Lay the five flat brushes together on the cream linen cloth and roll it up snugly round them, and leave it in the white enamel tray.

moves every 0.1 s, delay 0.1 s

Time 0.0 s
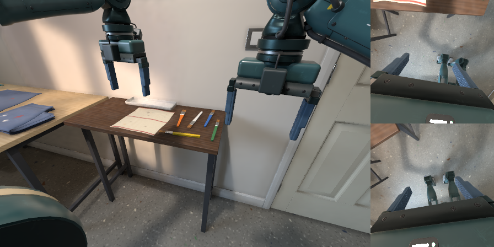C530 R538543317500600501588500453110e587522271 L461538358501600500589499454110e411498303 E527530

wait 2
B502503500
B503506501
B505509502
B506511502
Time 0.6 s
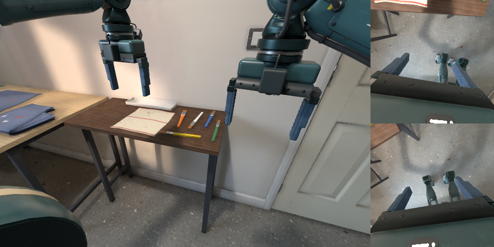C530 R538544317500600501588500453110e587522271 L461538358501600500589499454110e411498303 E527530

B508514503
B510516503
B511519504
B512521504
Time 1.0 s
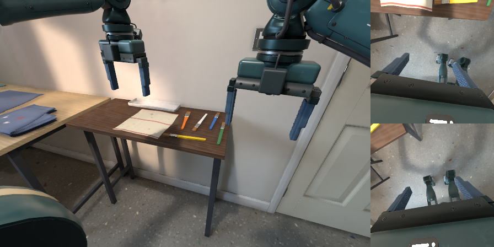C530 R538544317500600501588500453110e587522271 L461538358501600500589499454110e411498303 E527530

B514524504
B515526504
B516528505
B517530506
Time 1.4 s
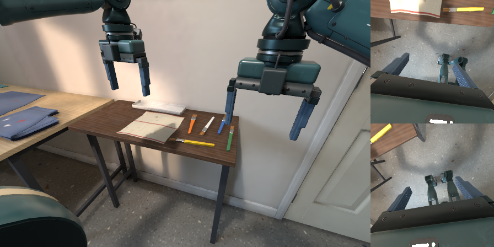C530 R538544317500600501588500453110e587522271 L461538358501600500589499454110e411498303 E527530

B519532506
B520533506
B520535507
B521537507
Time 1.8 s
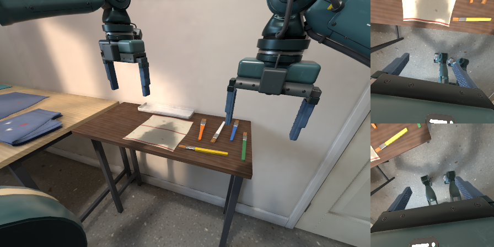C530 R537544317500600501588500453110e587522271 L461538358501600500589499454110e411498303 E527530

B522538507
B523539507
B523540507
B523540507
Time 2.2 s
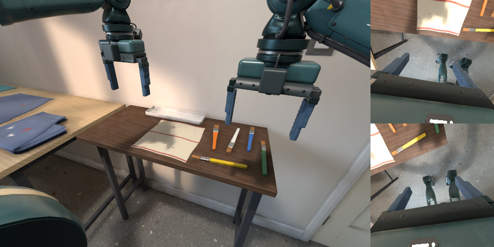C530 R538544317500600501588500453110e587522271 L461538358501600500589499454110e411498303 E527530

B523541508
B524541508
B524541508
B524542508
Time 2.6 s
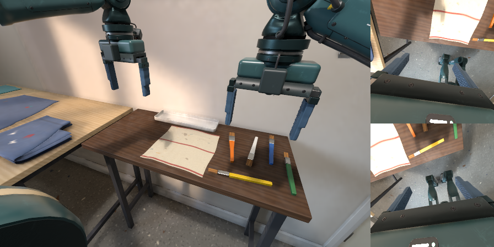C530 R538543317500600501588500453110e587522271 L461538358501600500589499454110e411498303 E527530

B523542508
B523541507
B523540507
B523539507
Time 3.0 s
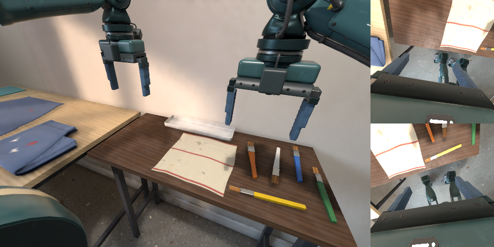C530 R538543317500600501588500453110e587522271 L461538358501600500589499454110e411498303 E527530

B522538507
B521537507
B521536507
B520534506
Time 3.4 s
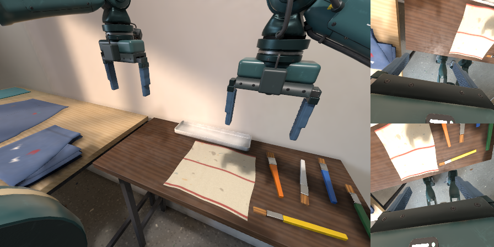C530 R538543317500600501588500453110e587522271 L461538358501600500589499454110e411498303 E527530

B519532506
B517530506
B516528505
B515526505
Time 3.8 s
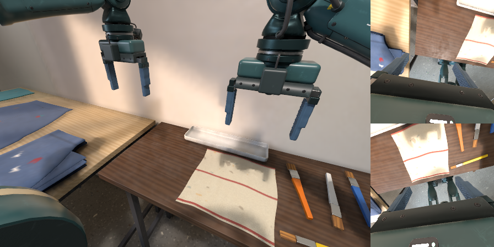C530 R538544317500600500588500453110e587522271 L461538358501600500589499454110e411498303 E527530

B514524504
B513522504
B511519504
B510517503
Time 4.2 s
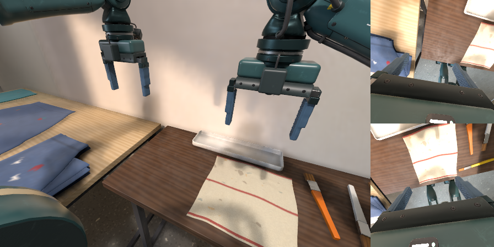C530 R538544317500600500588500453110e587522271 L461538358501600500589499454110e411498303 E527530

B508514502
B507512502
B505509502
B503506501
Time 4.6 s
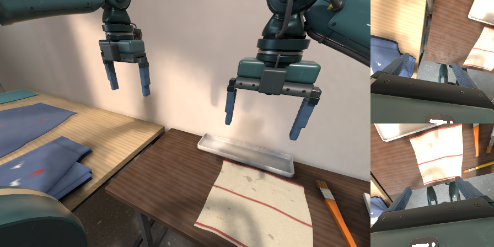C530 R538544317500600500588500453110e587522271 L461538358501600500589499454110e411498303 E527530

B502503501
hold
hold
hold
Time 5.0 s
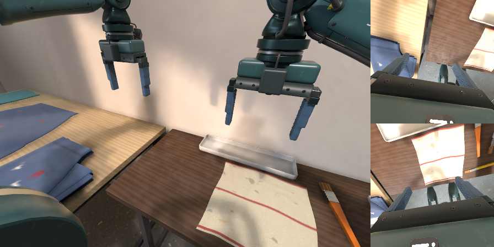C530 R538544317500600501588500453110e587522271 L461538358501600500589499454110e411498303 E527530

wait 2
E498501
E481508
E452519
E422532
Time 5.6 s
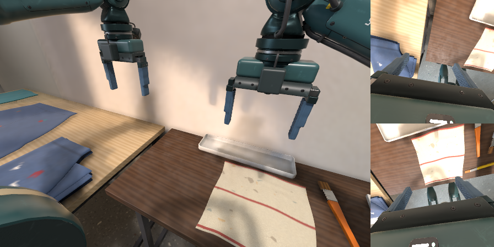C531 R534543318500600501590500456110e585522274 L457537356501600500590499457110e408498300 E525531

E406538
E411536
E437526
hold
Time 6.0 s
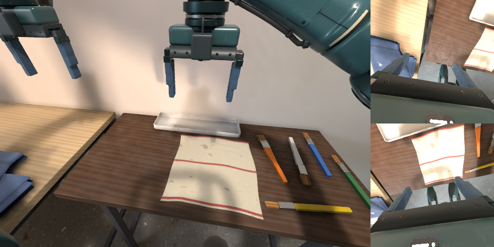C539 R500540325500600501600500491110e563518302 L414534333501600500600499492110e388494264 E505539

hold
hold
hold
hold
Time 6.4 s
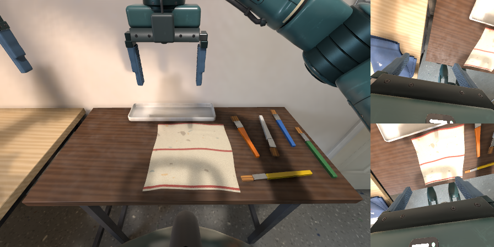C541 R492539325500600500600500499110e557518307 L405533326501600500600499500110e386494255 E500541

hold
R508503500500500500460e510497499 L504504498500504500460
R518507500500500500460e524495497 L508509496500509500460
R532511500500500500460e539492494 L514514493500514500460
R543516499500500500460e550490489 L518517491500518500460
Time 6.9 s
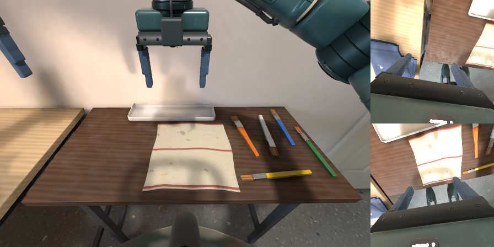C541 R499542325500600501600500499090e566516306 L409537325501600500599499488091e385495254 E500541

R551519499500500500460e556488483 L519519490500519500460
R553519499499500500460e554490479 L519519490500520500460
R553519499499501500466e551500479 L519519490500520500465
R552519499e547511481 L519520490500520500500
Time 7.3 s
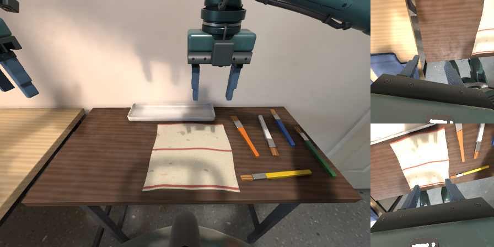C541 R521550325500600501600500499054e589513298 L417545320500600500592500460055e382498254 E500541

R553520499e545517481 L519520491500519500500
R553519499e543518478 L519520491499519500500
R553520499e540518475 L519519490500520500500
R552519499 L519519490500520500500
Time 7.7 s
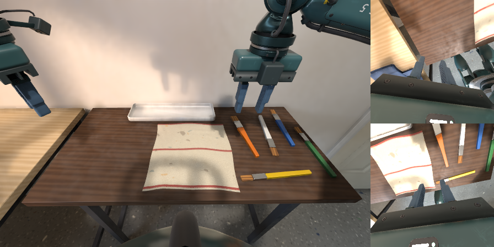C541 R543558324499600501600501498038e607520288 L425553316500600500577500436038e381500255 E500541

R552519499 L519519490500519500500
R553519500 L519520491500519500500
R553520499 L519520490500520500500
R552520499 L519519490499520499500
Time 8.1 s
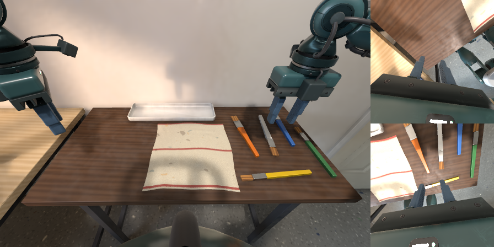C541 R565567324500600500600500498038e621529276 L433562312500600500555500417038e381501257 E500541

R553520499 L519519490499520499500
R552519500 L519519491500519500500
R551519500e515511470 L519520490501519500500
R548518499e511507474 L519520490500520500500
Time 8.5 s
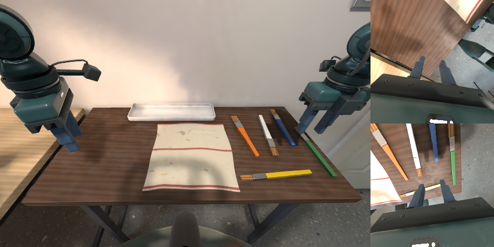C541 R588575323500600500600500498038e629535262 L441570308500600500529500404038e383501262 E500541

R537513499 L518519490500520500500
R524509500 L518519491500519500500
R511504500 L515516493500515500500
R504501500 L511511495500511500500
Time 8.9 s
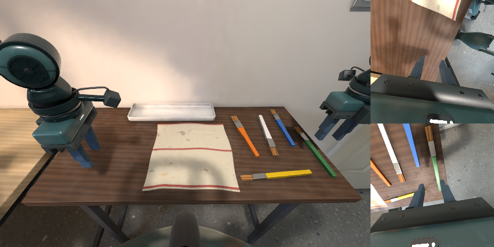C541 R599579323500600500600500498038e631537256 L448578304499600500503500400038e386501268 E500541

L506505497500506499500
L502502498
hold
hold
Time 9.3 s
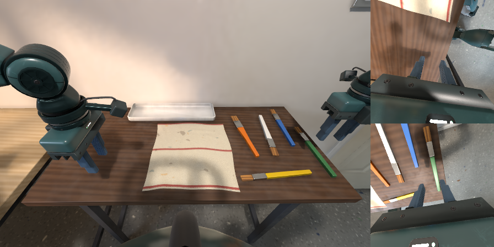C541 R599579323500600500600500498038e631537256 L450579303500600500497500400038e387501269 E500541

R501507504
R504515509500501500500
R507529514
R508538517
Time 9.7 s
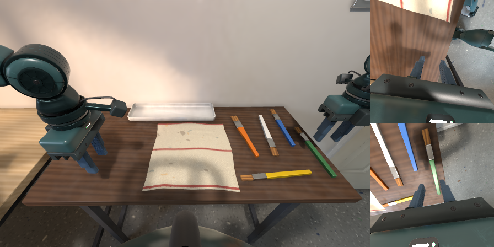C541 R601586326500600500600500497038e631538258 L450579303500600500498500400038e387501269 E500541

R506538512
R502531505
R500522501
R500514500
